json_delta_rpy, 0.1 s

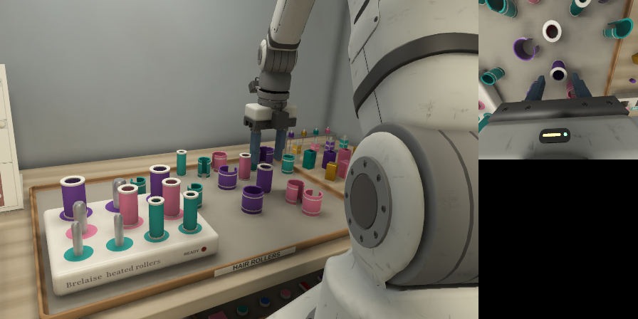R 516 -301 95, 1 0 -100, -19 -98 0, 54. Camera -19 276 376, 69 -63 -35, -66 -75 7

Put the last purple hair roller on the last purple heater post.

{"arm": {"position": {"x": 0.0, "y": -0.1, "z": -9.6}}}
